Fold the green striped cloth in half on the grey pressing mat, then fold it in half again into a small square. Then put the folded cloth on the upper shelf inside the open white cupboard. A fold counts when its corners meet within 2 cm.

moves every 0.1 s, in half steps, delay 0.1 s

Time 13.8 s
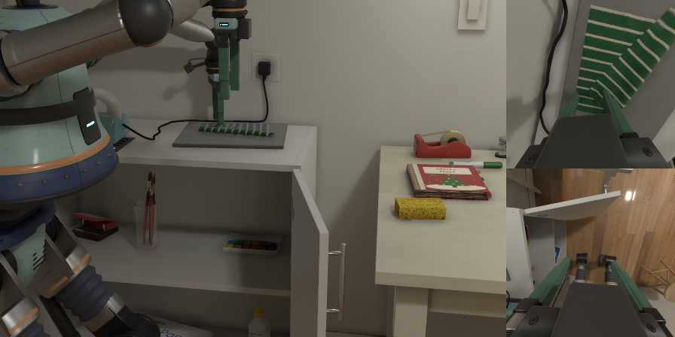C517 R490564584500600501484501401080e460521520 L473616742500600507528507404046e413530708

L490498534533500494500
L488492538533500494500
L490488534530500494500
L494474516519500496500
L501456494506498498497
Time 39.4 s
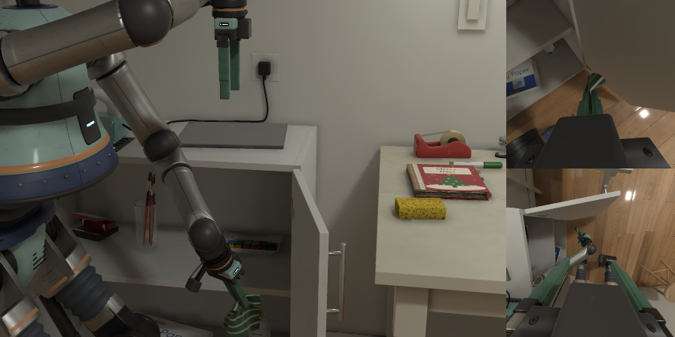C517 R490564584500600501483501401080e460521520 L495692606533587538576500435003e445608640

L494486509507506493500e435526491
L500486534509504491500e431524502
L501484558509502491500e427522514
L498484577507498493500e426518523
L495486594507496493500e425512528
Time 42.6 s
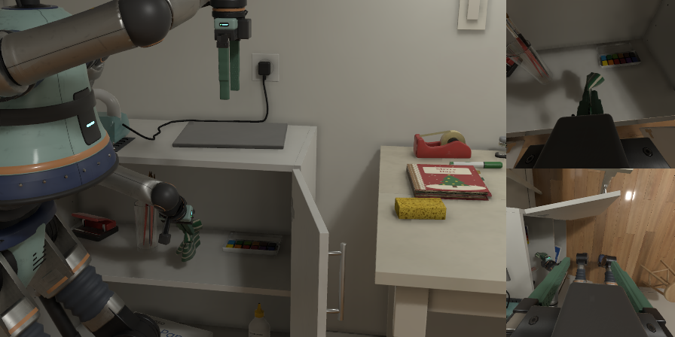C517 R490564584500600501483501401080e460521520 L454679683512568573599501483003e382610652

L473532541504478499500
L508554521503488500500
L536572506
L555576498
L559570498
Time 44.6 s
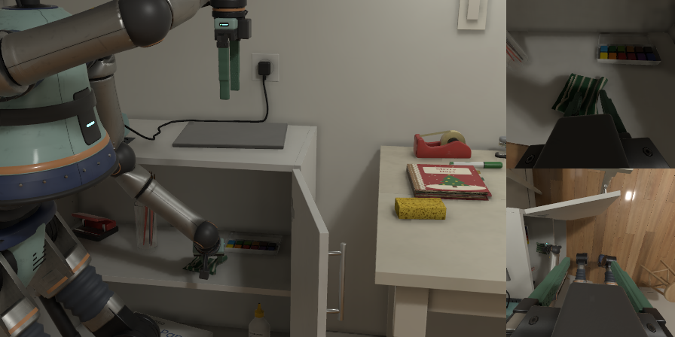C517 R490564584500600501483501401080e460521520 L470705693499564576600500501039e419616645

L509490499
L503474490
L497460478
L491446460e448504495
L486440442e446502486
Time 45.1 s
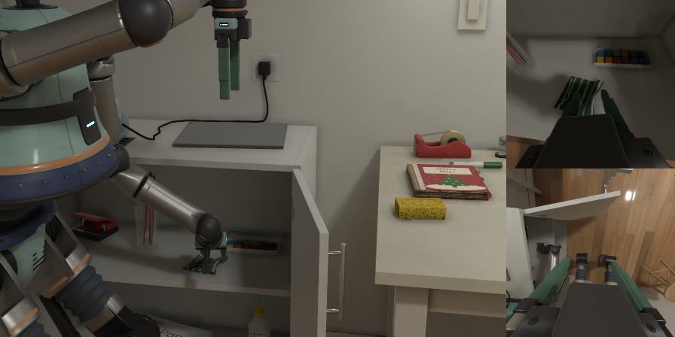C517 R490564584500600501483500401080e460521520 L471698689499565576600500501040e415617645

L481444428
L479452422
L480458419
L481458421
L482462429e482498474
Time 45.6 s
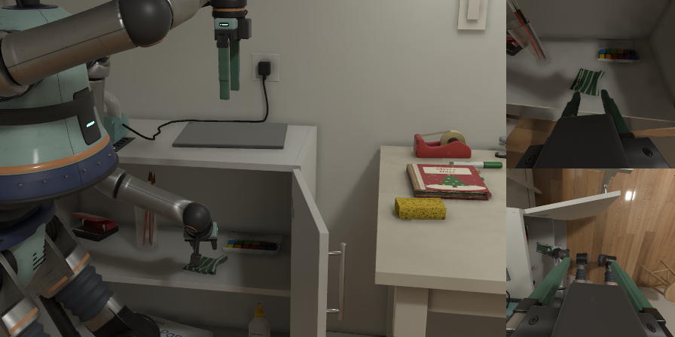C517 R490564584500600501484500401080e460521520 L466684669500565576600500500040e403617638

L486470439e492498496
L490478454e501500509
L493484469e504500512
L496492483e504500509
hold
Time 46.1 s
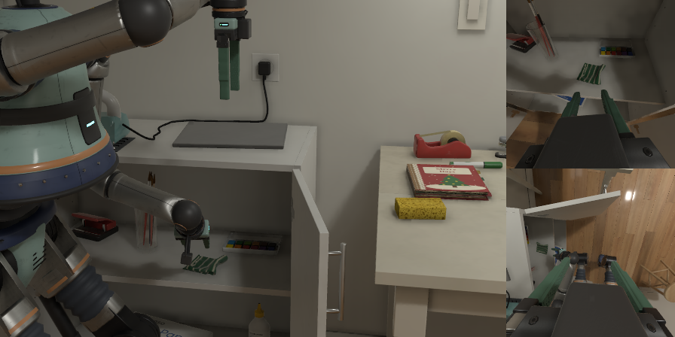C517 R490564584500600501484501401080e460521520 L463677656500564577600500500040e400617636

hold
hold
hold
hold
hold
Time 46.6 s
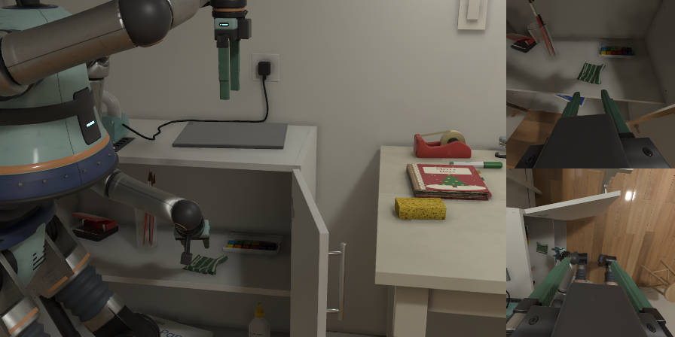C517 R490564584500600501484501401080e460521520 L463677656500564577600500500040e401617637

hold
hold
hold
hold
hold
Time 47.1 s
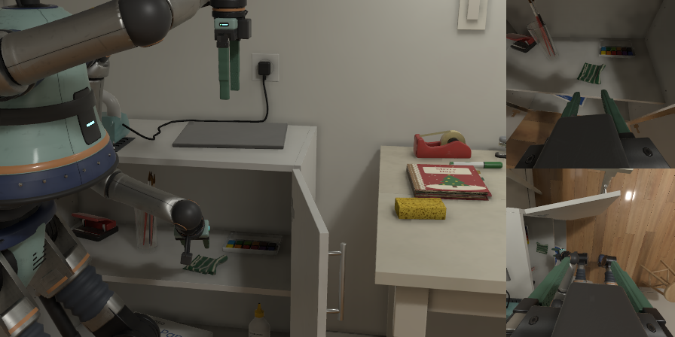C517 R490564584500600501483501401080e460521520 L463677656500564577600500500040e401617637

done
